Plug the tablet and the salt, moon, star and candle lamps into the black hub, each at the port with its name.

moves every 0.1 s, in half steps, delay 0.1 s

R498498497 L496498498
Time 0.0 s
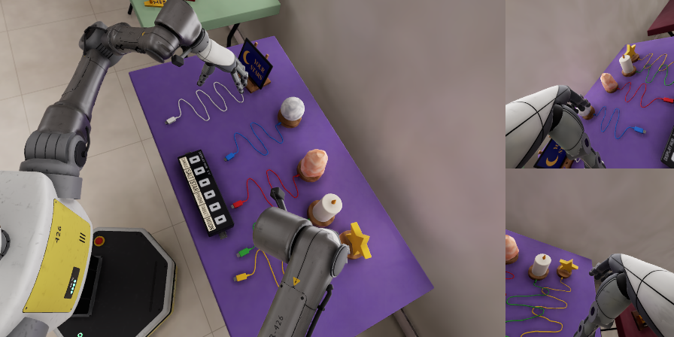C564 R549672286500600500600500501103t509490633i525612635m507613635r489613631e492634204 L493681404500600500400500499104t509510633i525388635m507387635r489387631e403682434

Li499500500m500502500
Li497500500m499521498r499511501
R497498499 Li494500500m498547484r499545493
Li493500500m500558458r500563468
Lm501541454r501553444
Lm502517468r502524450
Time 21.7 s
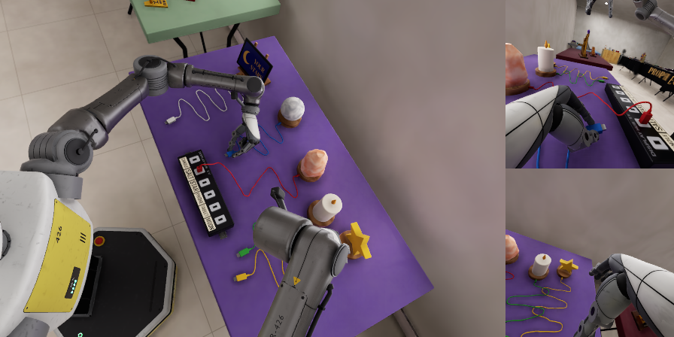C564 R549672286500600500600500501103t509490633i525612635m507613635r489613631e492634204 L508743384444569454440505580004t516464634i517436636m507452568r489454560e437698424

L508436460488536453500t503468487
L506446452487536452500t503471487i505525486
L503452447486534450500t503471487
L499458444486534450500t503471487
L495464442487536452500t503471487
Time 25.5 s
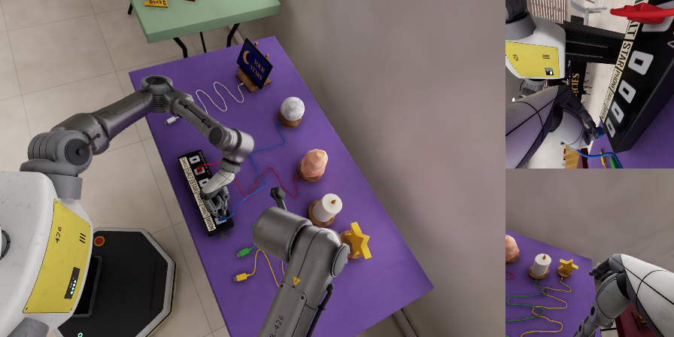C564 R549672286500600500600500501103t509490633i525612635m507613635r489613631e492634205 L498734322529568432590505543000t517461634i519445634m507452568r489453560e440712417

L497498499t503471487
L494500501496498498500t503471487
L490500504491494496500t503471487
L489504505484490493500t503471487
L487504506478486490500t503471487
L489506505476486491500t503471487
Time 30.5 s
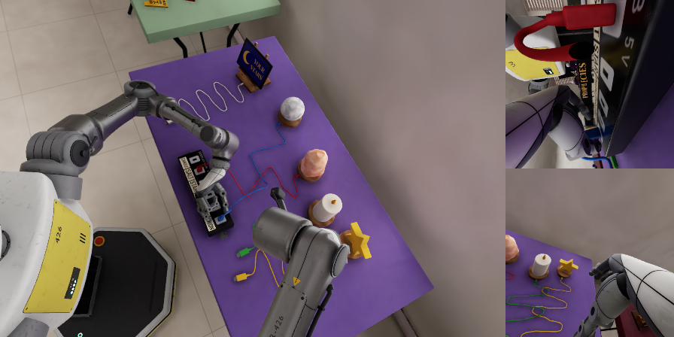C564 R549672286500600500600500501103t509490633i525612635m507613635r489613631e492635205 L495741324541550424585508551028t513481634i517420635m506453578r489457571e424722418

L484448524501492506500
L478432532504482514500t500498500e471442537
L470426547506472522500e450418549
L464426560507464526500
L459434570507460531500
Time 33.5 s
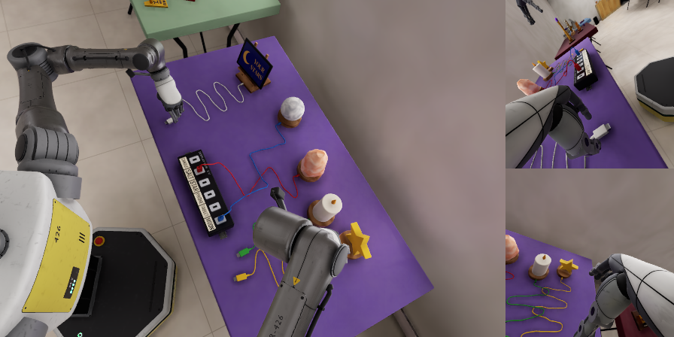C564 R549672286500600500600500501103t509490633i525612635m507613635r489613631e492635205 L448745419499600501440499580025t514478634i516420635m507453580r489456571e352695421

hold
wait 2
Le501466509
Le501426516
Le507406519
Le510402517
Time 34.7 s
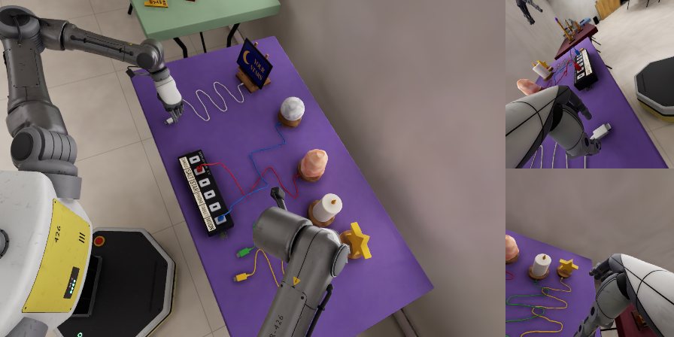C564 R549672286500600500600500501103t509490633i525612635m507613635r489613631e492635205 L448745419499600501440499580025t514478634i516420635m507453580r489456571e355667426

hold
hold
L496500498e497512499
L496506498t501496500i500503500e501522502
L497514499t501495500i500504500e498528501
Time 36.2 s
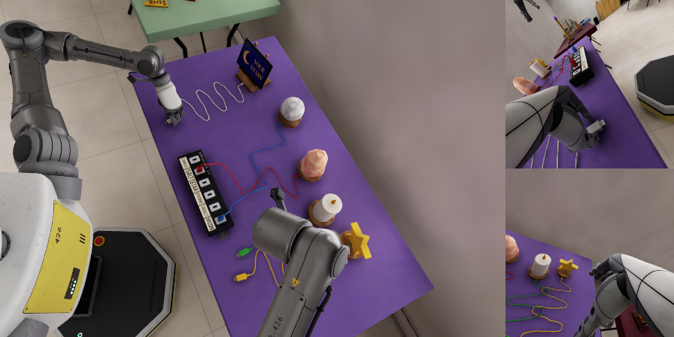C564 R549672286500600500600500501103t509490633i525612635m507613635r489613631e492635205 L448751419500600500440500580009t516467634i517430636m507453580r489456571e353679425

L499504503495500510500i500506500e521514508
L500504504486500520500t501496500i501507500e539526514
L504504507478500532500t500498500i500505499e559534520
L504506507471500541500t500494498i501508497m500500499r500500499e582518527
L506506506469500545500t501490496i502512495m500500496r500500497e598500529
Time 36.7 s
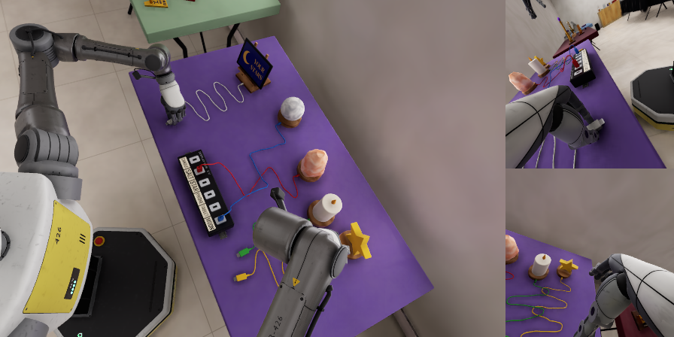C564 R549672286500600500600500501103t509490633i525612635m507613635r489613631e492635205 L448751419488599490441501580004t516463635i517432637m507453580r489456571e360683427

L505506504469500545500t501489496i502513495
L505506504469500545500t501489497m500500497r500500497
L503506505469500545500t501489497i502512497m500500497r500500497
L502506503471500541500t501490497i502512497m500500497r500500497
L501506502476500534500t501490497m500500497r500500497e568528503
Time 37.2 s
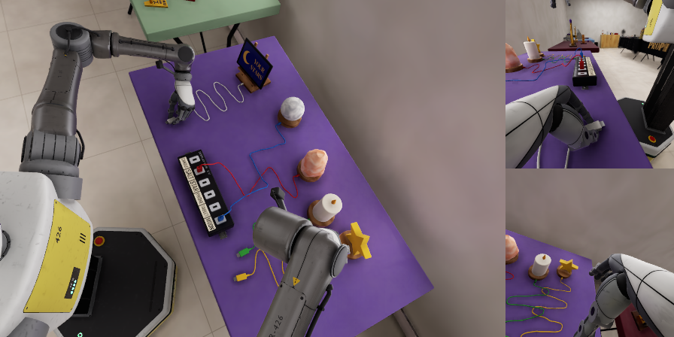C564 R549672286500600500600500501103t509490633i525612635m507613635r489613631e492635205 L449752419453581464441500580003t517462634i517433635m507453576r489456567e383684433

L500502500485500521500t500490497m500500497r500499497
L497500499493500511500t500490497m500500497r500499497
L496500498t500490497m500500497r500499497
Lt500489497m500500497
Lt500490497m500499497r500499498
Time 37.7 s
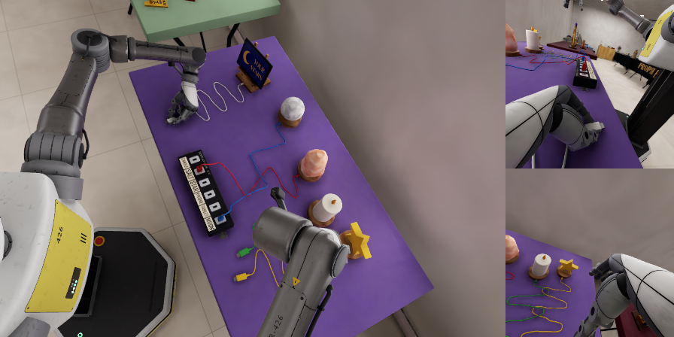C564 R549672286500600500600500501103t509490633i525612635m507613635r489613631e492635205 L449752420440566455441500580003t517462634i517433636m507452571r489455563e392689434

Lt501490497
Lt501486496i502515495
L496498498t502476491i504525490m500500501r500500501
L496494498t503470487i505531486r500499500
L499484498t503470486i505532485
L503470498t504469486m500500499
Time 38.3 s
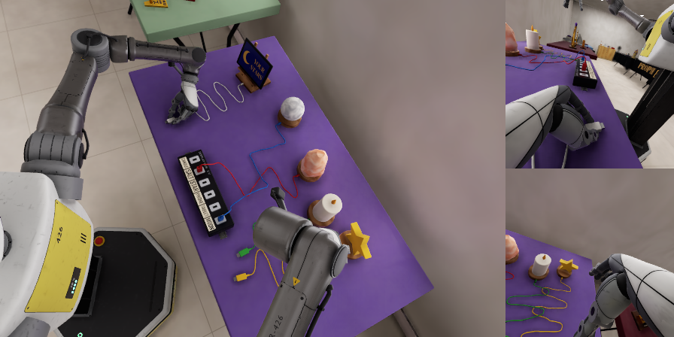C564 R549672286500600500600500501103t509490633i525612635m507613635r489613631e492635205 L449752420440566455441500580003t517461634i518434636m507452569r489454561e392688434

L515450493498504492500t503470486
L528432488495510484500t503470486i504532485
L539422476492520472500t503470486
L548424463490526461500t503470486
L552432451488530453500t504470486e528508499
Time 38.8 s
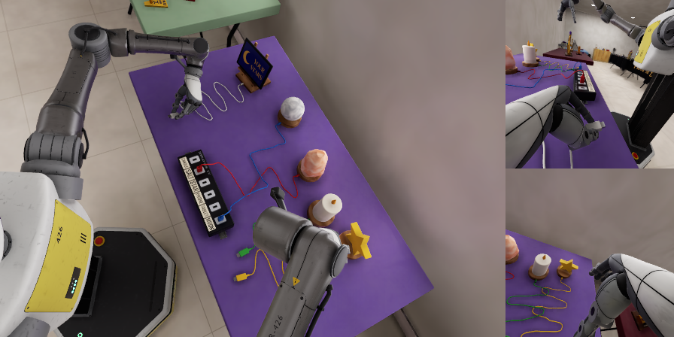C564 R549672286500600500600500501103t509490633i525612635m507613635r489613631e492635205 L455739418444571458447508584002t517461634i518433636m507452568r489453561e394683434

L553440444488530453500t504470486
L551448438486530455500t504470486
L551456434486530455500t504470486
L550460429486530455500t504470486
L548466426488530453500t504470486
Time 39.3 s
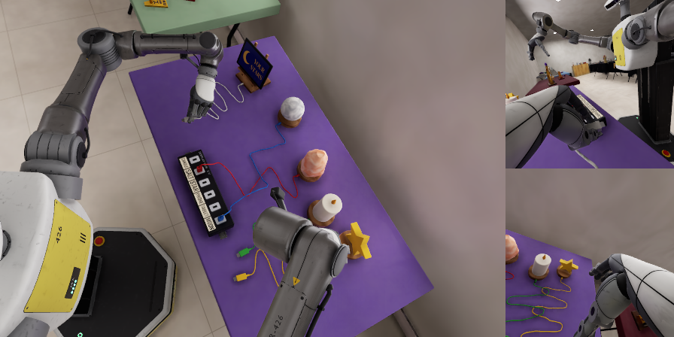C564 R549672286500600500600500501103t509490633i525612635m507613635r489613631e492635205 L470725404466586462480533592002t517461634i518433636m507452568r489453561e401688434

L546470422488530453500t504470486e549544488
L545474421486530455500t504470486e554544485
L544480419486530455500t504470486e557548482
L541484418486530455500t504470486
L538488416488530453500t504470486
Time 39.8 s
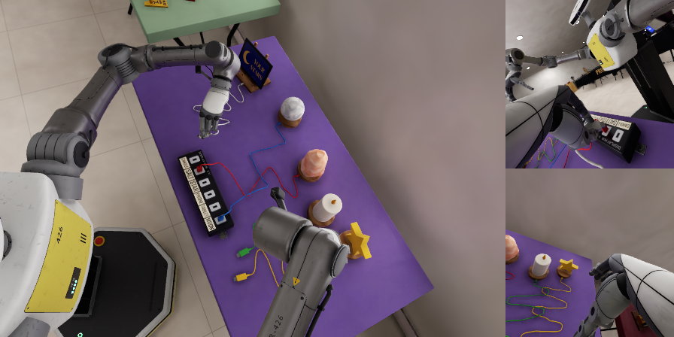C564 R549672286500600500600500501103t509490633i525612635m507613635r489613631e492635205 L484719385491591459521542588002t517461634i518433636m507452568r489453561e413698431

L535492415488530453500t504470486
L531496413487530452500t504470486
L527500413485530453500t504470486
L519506413485530453500t504470486
L515512413487532452500t504470486e542552458
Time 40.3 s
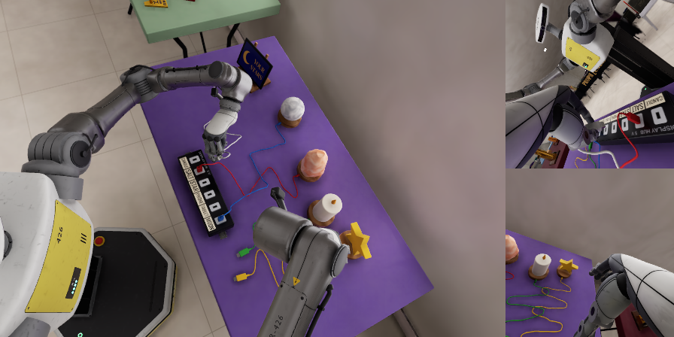C564 R549672286500600500600500501103t509490633i525612635m507613635r489613631e492635205 L494717363515584449560533573002t517461634i518433636m507452568r489453561e427712423

L509520415487532452500t504470486
L502528419488530453500t504470486
L492536425488528458500t504470486
L485542437491524463500t504470486
L480548452495514477500t504470486
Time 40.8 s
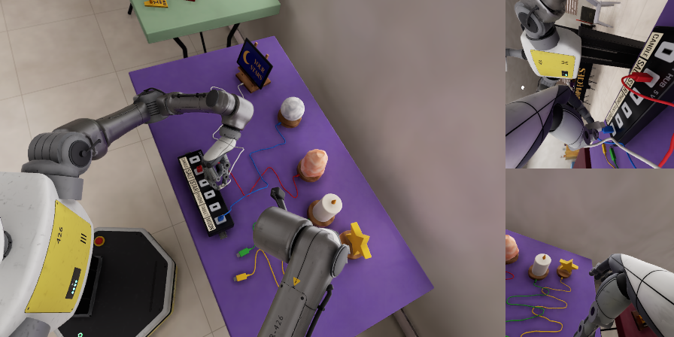C564 R549672286500600500600500501103t509490633i525612635m507613635r489613631e492635205 L497723341531568434586510550002t517461634i518433636m507452568r489453561e434727412

L476550465t504470486
L483540480t504470486
L490528492500500500500t504470486
L495516496t503470486i505533485
Lt503470486
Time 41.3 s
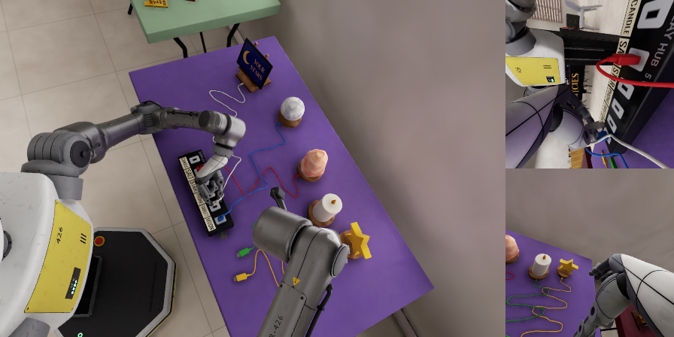C564 R549672286500600500600500501103t509490633i525612635m507613635r489613631e492635205 L494734333533563430590502544002t517461634i518433636m507452568r489453561e430736407

Lt503470486
Lt503470486
L497498499t503469486
Lt503469486
Lt503469486
Lt503469486
Lt503469486e502486511
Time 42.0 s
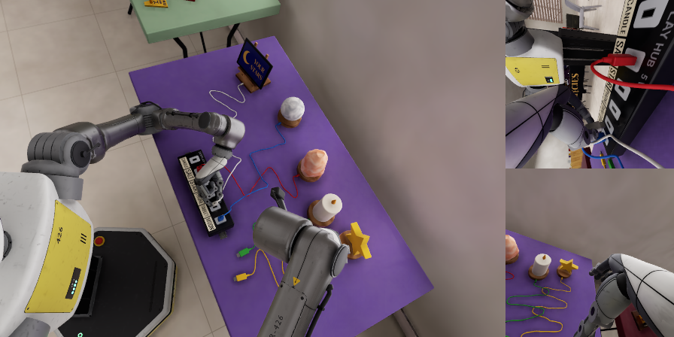C564 R549672286500600500600500501103t509490633i525612635m507613635r489613631e492635205 L493735333533564430590502544002t517461634i518433636m507452568r489453561e429736407

Lt503469486e499460533
Lt503469486e500438549
Lt503469486e501428551
Lt503469486e502426546
Lt503469486e502440534
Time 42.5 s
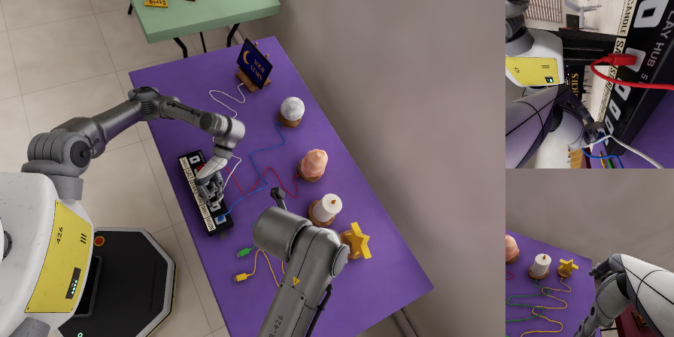C564 R549672286500600500600500501103t509490633i525612635m507613635r489613631e492635205 L493735333533564430590502544002t517461634i518433636m507452568r489453561e428725415

Lt503469486
Lt503469486
Lt503469486
Lt503469486
Lt503469486
L499500498497500499500t503469486
L500504500493502497500t503469486
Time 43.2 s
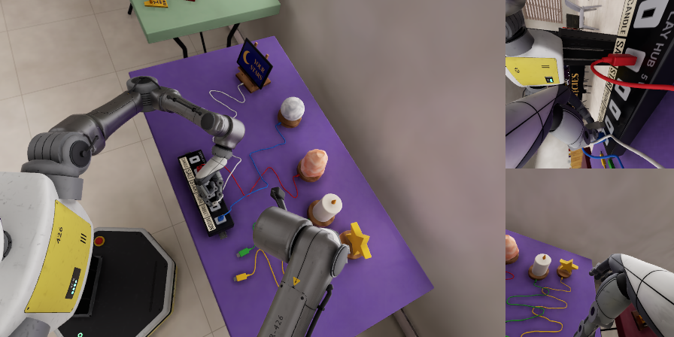C564 R549672286500600500600500501103t509490633i525612635m507613635r489613631e492635205 L493735333533563430590502544002t517461634i518433636m507452568r489453561e428718420

L498506501491504496500t503469486
L498506501488504496500t503469486
L497506499488504496500t503469486
L497508499488502496500t503469486
L499508498493502497500t503469486
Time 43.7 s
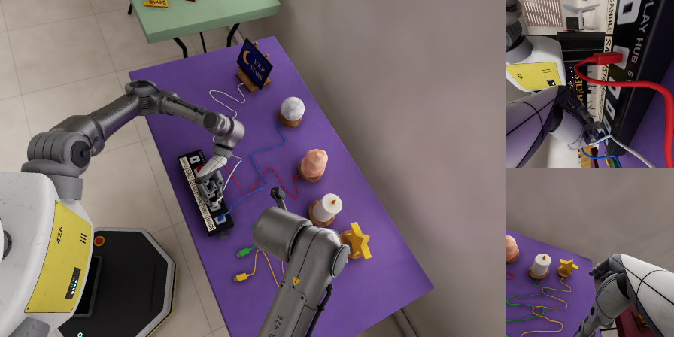C564 R549672286500600500600500501103t509490633i525612635m507613635r489613631e492635205 L493737333533555424591503541002t517461634i518433636m507452568r489453561e426722418

L499508498t503469486
L499508498t503469486
L499508498500500500500t503469486
L499510498t503469486
L499510498t503469486
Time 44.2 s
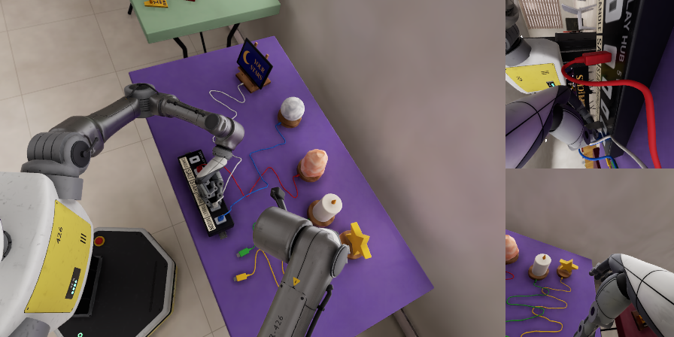C564 R549672286500600500600500501103t509490633i525612635m507613635r489613631e492635205 L493739333533553422591503540002t517461634i517433636m507452568r489453561e425724417

L497512499t504469486
L498512497t504469486
L498512497t504469486
L498514497t504469486
L500514496t504469486
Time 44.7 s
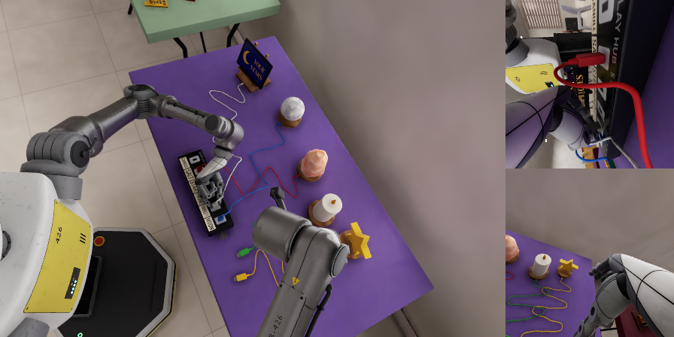C564 R549672286500600500600500501103t509490633i525612635m507613635r489613631e492635205 L493740334533553422591503540002t517461634i517433636m507452568r489453561e425725417

L499498498t504469486
Lt504469486
Lt504469486
Lt504469486
Lt504469486
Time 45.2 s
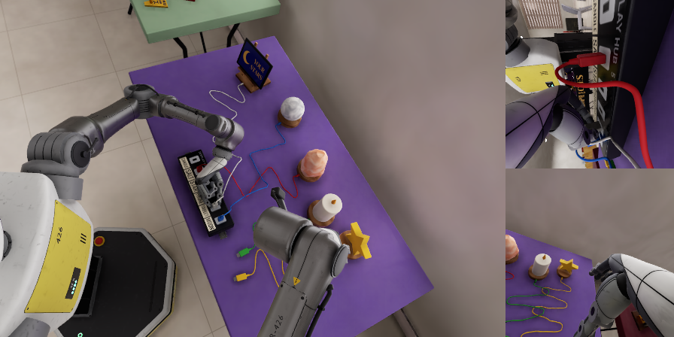C564 R549672286500600500600500501103t509490633i525612635m507613635r489613631e492635205 L493740334533553422591503540002t517461634i517433636m507452568r489453561e425725417

Lt504469486
L500500496t504469486
L500498496t504469486
L498496497t504469486
Lt504469486
Lt503469486
Lt503469486
Lt503469486
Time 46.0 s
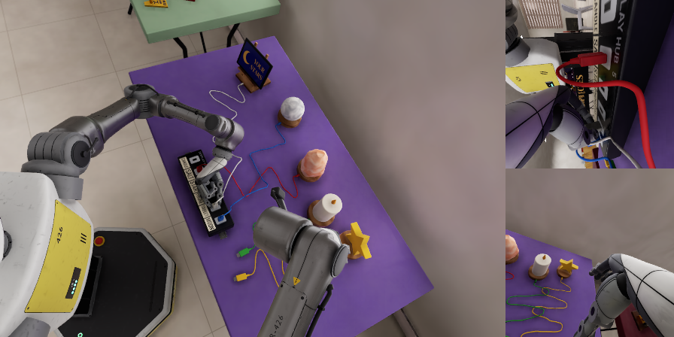C564 R549672286500600500600500501103t509490633i525612635m507613635r489613631e492635205 L493740334533553422591503540002t517461634i517433636m507452568r489453561e425725417

Lt503472488i505531486m500500501
L499500498t501486494i502517493m500501504r500502503
L499502498t498507500i500497499m500501505r500503507
L499500498t497517501i499487500m500501509r500501508
L497498499t497518500i499486500m500500506r500501506
L497496502t498513500m500500503r500501504
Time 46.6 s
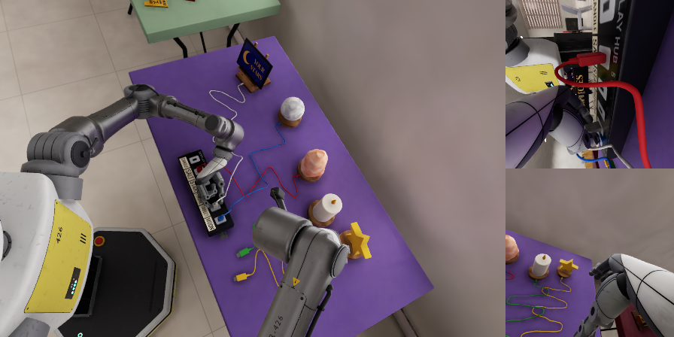C564 R549672286500600500600500501103t509490633i525612635m507613635r489613631e492635205 L493740334533553422591503540016t515471634i517426635m507453575r489456568e425725417

L494490506t499504500i500497500m500500502r500501503
L493474511m500500504
L491456515501496502500t500499500i500501500
L492438517505486511500
L495428510508472521500
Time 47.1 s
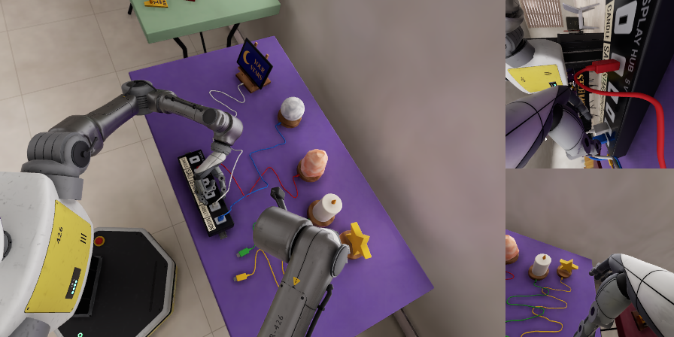C564 R549672286500600500600500501103t509490633i525612635m507613635r489613631e492635205 L492734336534554423590504542026t514479634i516420635m507453580r489457572e423722419

L501428494511460529500e496440531
L510436478513454532500e505436527
L521446461512450535500
L528458450512448535500
L533472442512450535500
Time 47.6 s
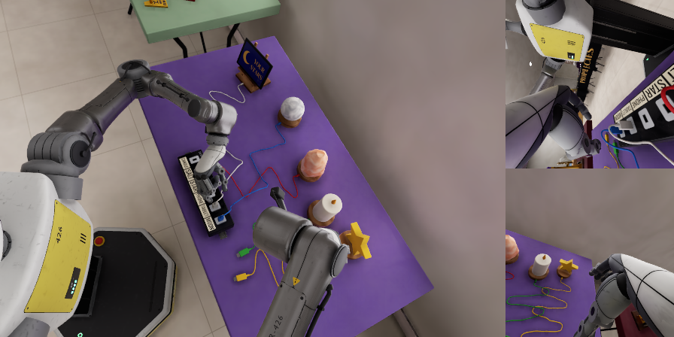C564 R549672286500600500600500501103t509490633i525612635m507613635r489613631e492635205 L495719333541572445565519574026t514478634i516420635m507453581r489457572e424707426

L535480439514450534500
L538490432514450534500
L540498428513450532500
L542506427513450532500
L544514426513450532500
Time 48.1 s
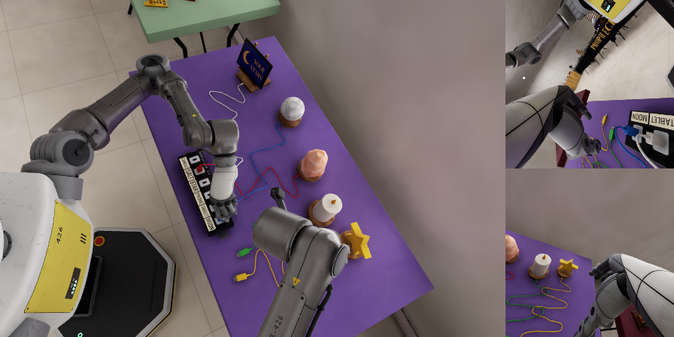C564 R549672286500600500600500501103t509490633i525612635m507613635r489613631e492635205 L505717319534590472521522595026t514478634i516420635m507453581r489457572e440696423

L542524427513450532500
L541534430512452530500
L540544435513452532500
L537554442513454529500
L531564451514458527500
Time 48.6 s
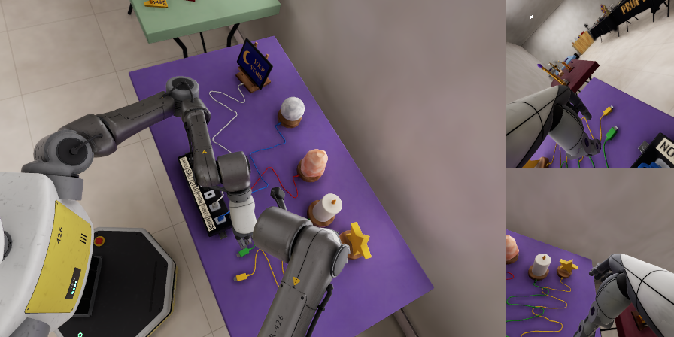C564 R549672286500600500600500501103t509490633i525612635m507613635r489613631e492635205 L516726303512599493474510596026t514478634i516420635m507453581r489457572e462701407

L522568463510468520500
L511568477505480511500
L503562486502492503500
L500546493
L500528496502500499500
